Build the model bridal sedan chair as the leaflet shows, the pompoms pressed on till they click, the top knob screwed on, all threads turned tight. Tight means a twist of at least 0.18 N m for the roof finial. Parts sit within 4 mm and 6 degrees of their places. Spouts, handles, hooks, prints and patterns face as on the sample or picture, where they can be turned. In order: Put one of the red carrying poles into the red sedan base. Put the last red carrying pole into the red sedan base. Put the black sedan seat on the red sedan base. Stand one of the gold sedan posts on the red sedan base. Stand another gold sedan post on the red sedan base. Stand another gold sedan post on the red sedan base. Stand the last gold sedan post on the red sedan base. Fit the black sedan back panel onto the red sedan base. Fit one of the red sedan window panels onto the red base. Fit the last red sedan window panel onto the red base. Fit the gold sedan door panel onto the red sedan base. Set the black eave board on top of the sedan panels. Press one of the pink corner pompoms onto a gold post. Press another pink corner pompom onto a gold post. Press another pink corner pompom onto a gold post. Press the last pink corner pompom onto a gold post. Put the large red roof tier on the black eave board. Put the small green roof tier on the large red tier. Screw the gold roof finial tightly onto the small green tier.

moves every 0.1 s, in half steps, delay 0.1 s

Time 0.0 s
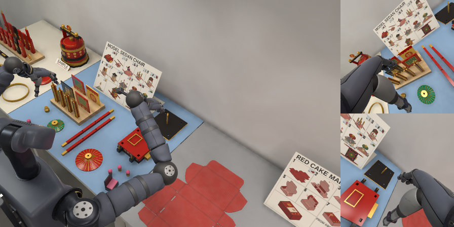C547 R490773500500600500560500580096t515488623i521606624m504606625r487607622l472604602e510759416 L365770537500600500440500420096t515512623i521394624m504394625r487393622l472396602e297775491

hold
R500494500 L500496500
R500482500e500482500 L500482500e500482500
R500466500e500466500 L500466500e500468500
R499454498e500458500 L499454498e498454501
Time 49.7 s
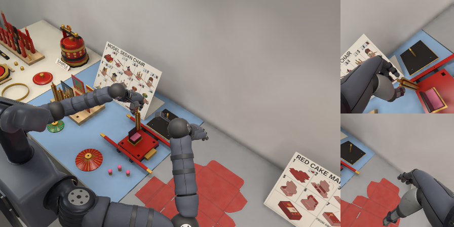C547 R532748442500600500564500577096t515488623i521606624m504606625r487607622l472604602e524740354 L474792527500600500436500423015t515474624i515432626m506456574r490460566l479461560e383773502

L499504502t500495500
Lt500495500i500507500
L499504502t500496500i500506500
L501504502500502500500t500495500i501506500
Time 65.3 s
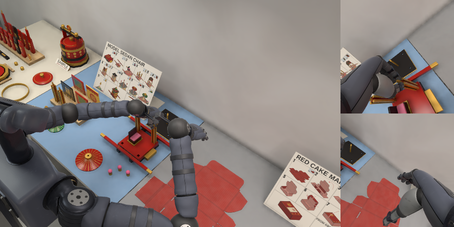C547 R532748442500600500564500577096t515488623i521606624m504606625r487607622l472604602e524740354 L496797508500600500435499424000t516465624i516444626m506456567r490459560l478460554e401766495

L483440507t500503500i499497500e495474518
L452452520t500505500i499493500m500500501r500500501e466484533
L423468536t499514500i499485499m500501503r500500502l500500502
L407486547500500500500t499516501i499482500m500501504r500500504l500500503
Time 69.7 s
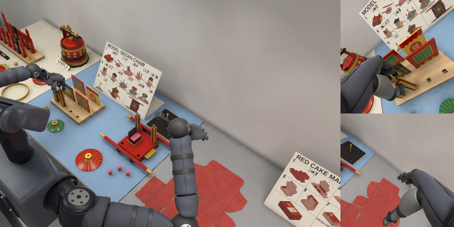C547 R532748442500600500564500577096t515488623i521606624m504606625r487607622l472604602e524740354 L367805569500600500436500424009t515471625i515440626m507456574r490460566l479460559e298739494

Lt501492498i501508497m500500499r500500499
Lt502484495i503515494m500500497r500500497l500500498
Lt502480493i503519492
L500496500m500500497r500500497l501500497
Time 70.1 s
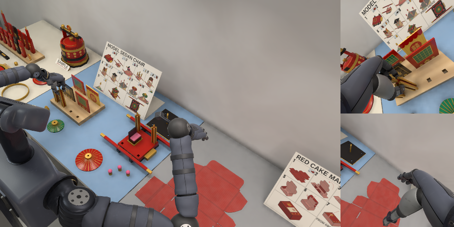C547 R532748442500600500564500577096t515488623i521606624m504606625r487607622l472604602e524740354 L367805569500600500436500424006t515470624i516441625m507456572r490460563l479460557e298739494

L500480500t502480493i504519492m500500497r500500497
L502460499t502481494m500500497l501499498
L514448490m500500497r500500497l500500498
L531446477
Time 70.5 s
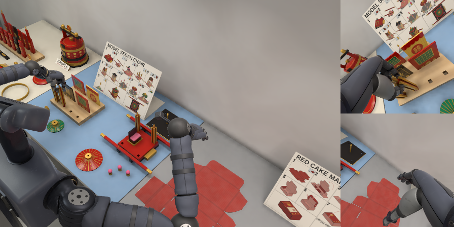C547 R532748442500600500564500577096t515488623i521606624m504606625r487607622l472604602e524740354 L368797569500600500436500424006t515469624i519442625m507456568r490460560l479460555e298736494

L555462460i500519492m500500497r500499497l500500498
L574480446
L583490441t504480493m500500497r500499498l500499498
L585496441
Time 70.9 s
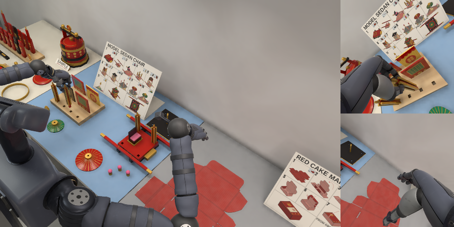C547 R532748442500600500564500577096t515488623i521606624m504606625r487607622l472604602e524740354 L383792558500600500436500423006t515469624i516442625m507456565r490459557l479460552e300740496

L585498439e535546521
L585498439t503480494m500499498r499499499l500499499
L583498439
L583498439
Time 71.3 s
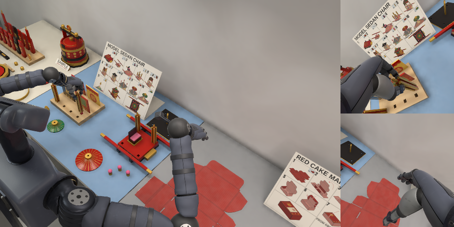C547 R532748442500600500564500577096t515488623i521606624m504606625r487607622l472604602e524740354 L401791545500600500436500423007t516470624i516442625m507455563r490458556l478458551e309751501

L585498439500502500500
L585498439
L583498439
L583498439
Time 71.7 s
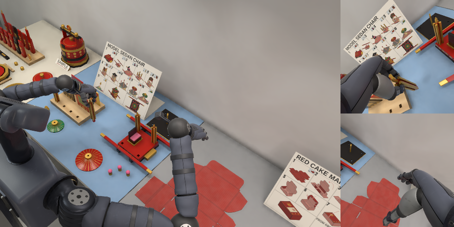C547 R532748442500600500564500577096t515488623i521606624m504606625r487607622l472604602e524740354 L420791532500600501435500424007t516470624i516442625m507455562r490458556l478458551e326763505

L585498439
L585498439e594526511
L583498439
L583498441
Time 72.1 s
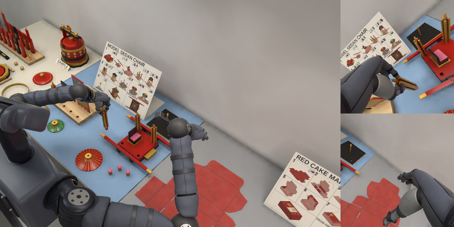C547 R532748442500600500564500577096t515488623i521606624m504606625r487607622l472604602e524740354 L439790518500600500435500424007t516470624i516442625m507455562r490458556l478458551e347769508

L581504442
L576512443
L555522458
L533528476
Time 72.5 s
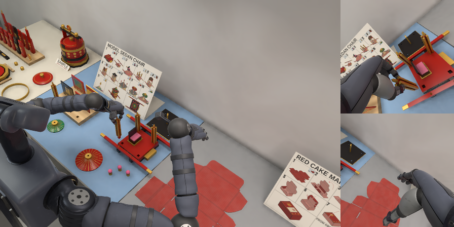C547 R532748442500600500564500577096t515488623i521606624m504606625r487607622l472604602e524740354 L455793507499600500435500424007t516470624i516442625m507455562r490458556l478458551e365774505

L514520490
hold
hold
hold
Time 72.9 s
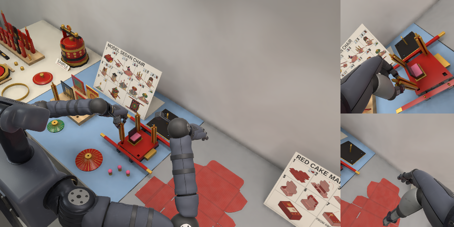C547 R532748442500600500564500577096t515488623i521606624m504606625r487607622l472604602e524740354 L456796506500600500435500424007t516470624i516442625m507455562r490458556l478458551e366775504

Lt501480493i503518493r500499500
L500502500498502501500
L498506499
L498510499
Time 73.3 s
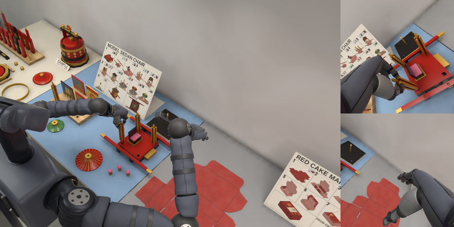C547 R532748442500600500564500577096t515488623i521606624m504606625r487607622l472604602e524740354 L456796506499600500434499425006t515469624i516441625m507455562r490457556l478458551e366775504

L500510500
L500510500
L500510500
L500510500
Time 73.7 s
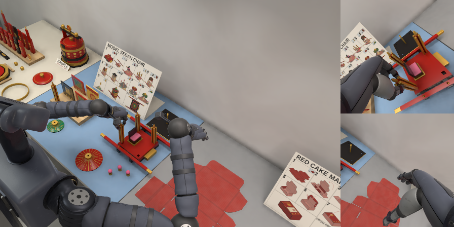C547 R532748442500600500564500577096t515488623i521606624m504606625r487607622l472604602e524740354 L456798506499600500434499425006t515469624i516441625m507455562r490457556l478458551e365776504

L500510500499500502500
L499514498
L500516500
L498518501
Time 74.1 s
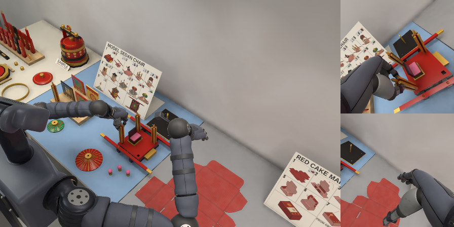C547 R532748442500600500564500577096t515488623i521606624m504606625r487607622l472604602e524740354 L457800506499600499434499425006t515469624i516441625m507455562r490457556l478458551e366777503

L500500500500500500500
L498496501
hold
hold
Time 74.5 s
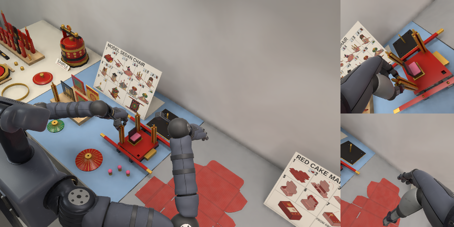C547 R532748442500600500564500577096t515488623i521606624m504606625r487607622l472604602e524740354 L457800506499600499434499425006t515469624i516441625m507455562r490457556l478458551e365777503

L499496498
hold
Lt502485495i503516494
Lt501494498i501506498
Lt500501500i500499500
Lt500501500i500498500
